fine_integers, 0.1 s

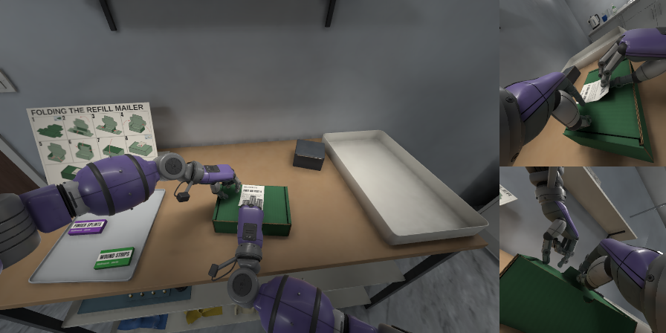R 464 1 91, 86 -9 -50, 49 -5 87, 0, tips 16 44 123, 21 55 126, 4 55 125, -12 53 122. L 519 61 90, 12 -24 -96, -43 86 -26, 13, tips 15 -27 124, 15 -66 125, 6 -43 74, -10 -40 66. Base. Head 0 42. Camera 101 0 580, 74 0 -67, 0 -100 0
46361,130,9124,16476,14825,8567,0,1603,4387,12297,2121,5456,12553,446,5495,12509,-1211,5259,12182,51913,6140,8969,-7059,29740,-4019,1292,1550,-2689,12380,1546,-6639,12503,617,-4324,7449,-988,-4020,6593,0,0,0,3,7337

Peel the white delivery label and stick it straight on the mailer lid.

46341,119,8988,16501,14838,8558,15,1690,5647,11788,2018,4745,12221,459,5085,12327,-1195,5160,12145,51816,6142,8169,-7046,29770,-3989,1364,1493,-2631,12400,1463,-6671,12479,610,-4314,7446,-984,-4006,6613,-4,3,-1,7,7335
